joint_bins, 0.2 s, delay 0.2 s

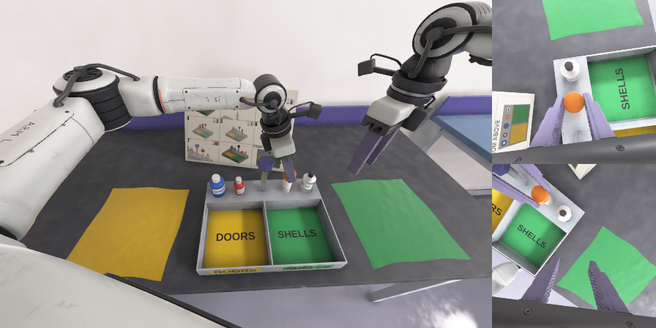R joints 120 25 -120 81 -59 80 -4, 519 -150 224, -1 0 -100, 77 -64 -1, 53. L joints 91 24 -94 88 -86 67 -6, 521 8 131, 11 -32 -94, -94 -35 1, 35. Torso joints 383. Base. Head 18 46. Camera 146 25 533, 66 21 -72, 31 -95 0

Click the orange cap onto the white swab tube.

128 128 128 128 128 128 128 105 126 130 127 131 124 124 129 53 128 128 128 128 128 128
